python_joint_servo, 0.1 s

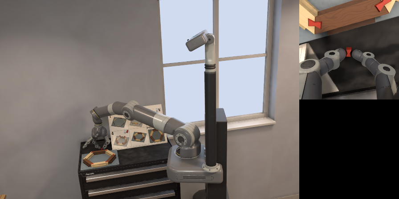R joints 27 72 -16 39 -9 78 -59, 708 -433 25, 3 -8 -100, 100 0 3, 12, tips 0 -19 176, 30 124 157, 0 16 178, -30 124 157. Torso joints 892. Base. Camera 15 1476 1007, 15 -94 -30, -99 -13 -7
arm.servo_j([0.477, 1.259, -0.279, 0.687, -0.149, 1.357, -1.023])
arm.gripper.move(0.012)
arm.move_thumb(0.000, -0.019, 0.176)
arm.move_index(0.030, 0.124, 0.157)
arm.move_middle(0.000, 0.016, 0.178)
arm.move_ring(-0.030, 0.124, 0.157)
torso.move(0.892)
base.move(0.000, 0.000, 0.000)

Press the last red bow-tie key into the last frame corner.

arm.gripper.move(0.004)
arm.move_thumb(0.000, -0.014, 0.176)
arm.move_middle(0.000, 0.012, 0.178)
arm.move_ring(-0.030, 0.125, 0.157)
